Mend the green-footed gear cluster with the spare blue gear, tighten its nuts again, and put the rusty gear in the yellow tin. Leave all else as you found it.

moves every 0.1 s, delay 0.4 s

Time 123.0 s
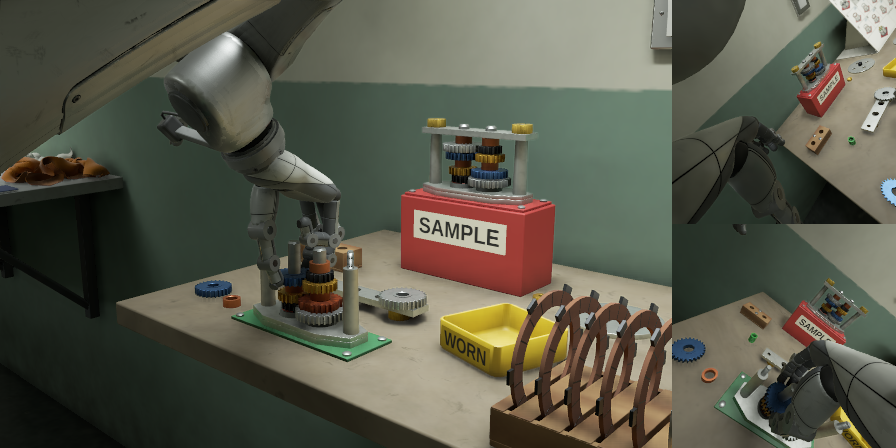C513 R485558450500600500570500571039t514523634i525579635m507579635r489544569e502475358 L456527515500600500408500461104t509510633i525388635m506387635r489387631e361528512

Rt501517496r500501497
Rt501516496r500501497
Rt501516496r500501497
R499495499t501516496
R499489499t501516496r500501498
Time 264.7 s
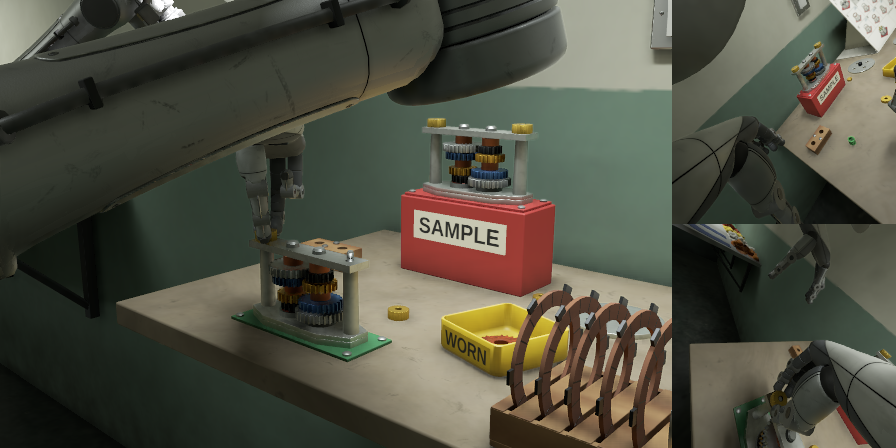C513 R477547458500600500507500600016t516532634i527564636m507565634r489543568e513491354 L456527515500600500408500461104t509510633i525388635m506387635r489387631e361528512

Rt502524492m500489495r500501497
R499499498500503500500t502520494i498487496m500491496r500501497
R499499498500516500500t502521493i498486495r500501497
R499499498500530500500t502524491i497485494m499489495
R499499499500537500500t503527490i496484493m499488494r500501499
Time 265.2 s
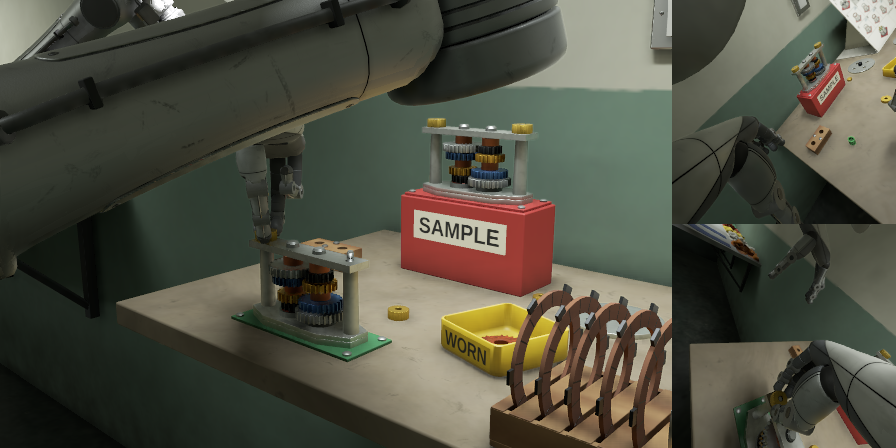C513 R477547458500600500507500600017t516532634i526565636m507565635r489544564e513491354 L456527515500600500408500461104t509510633i525388635m506387635r489387631e361528512

R499499499500539499500t503529489i496483493m499487494r499502499
R500499499500540499500t503528489
R500499499500537499500t503528489
R499499499500523499500t503529489
Rt503529489
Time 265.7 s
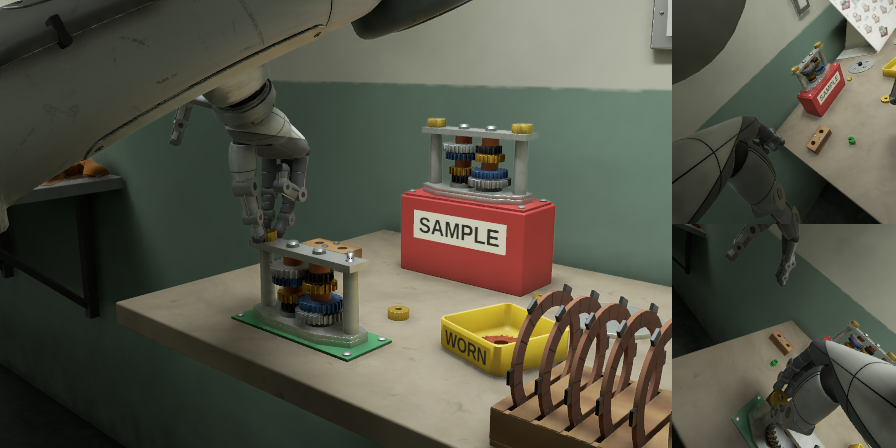C513 R477547458499600500549500587016t516532634i526564635m507565635r489546561e506482358 L456527515500600500408500461104t509510633i525388635m506387635r489387631e361528512

Rt503529489
Rt502525491i496485494m500489495
Rt501520494i497487496m500492497
Rt501520494e504510502
Rt502520493e511523503
